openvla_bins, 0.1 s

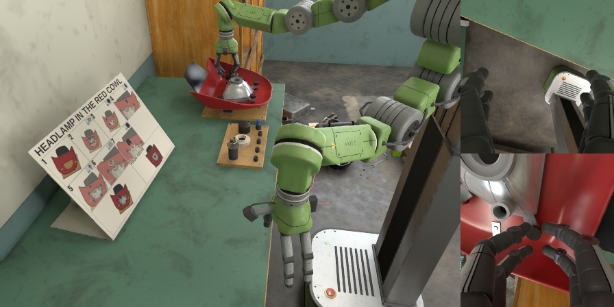R -14 -343 1514, 1 79 61, -100 1 1, 13, tips 18 -15 146, 18 14 146, -18 14 146, -18 -14 146. L 114 194 734, 2 79 61, -20 -60 78, 126, tips 18 74 147, 18 -74 147, -18 -74 147, -18 74 147. Base. Camera 730, -2 -79 -61

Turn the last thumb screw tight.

129 128 128 128 93 101 29 128 128 128 128 128 128 128 128 128 128 128 128 128 128 128 128 128 128 255 128 128 128 128 128 128 128 128 128 128 128 128 128 128 128
